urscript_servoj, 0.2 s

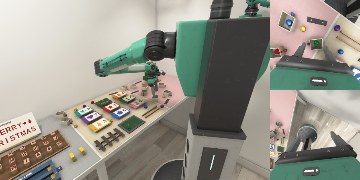R joints 129 58 -108 112 -65 98 -128, 493 -303 1244, 0 0 -100, 0 -100 0, 110. L joints 37 63 -63 121 69 -76 -53, 416 275 845, -6 -19 -98, -96 27 0, 66. Torso joints 698. Base. Camera -631 201 1366, 88 20 -43, 20 -98 -6
servoj([2.2538, 1.0175, -1.8773, 1.9515, -1.1428, 1.7055, -2.2333]) # right
rq_move(0) # right
servoj([0.6545, 1.1068, -1.1082, 2.1088, 1.2106, -1.3225, -0.9276]) # left
rq_move(101) # left
set_torso([0.698])
set_base([0.000, 0.000, 0.0000])

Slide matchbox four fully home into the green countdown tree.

servoj([0.6801, 1.0882, -1.1233, 2.0810, 1.2449, -1.3533, -1.1032]) # left
set_base([0.000, 0.000, -0.0004])
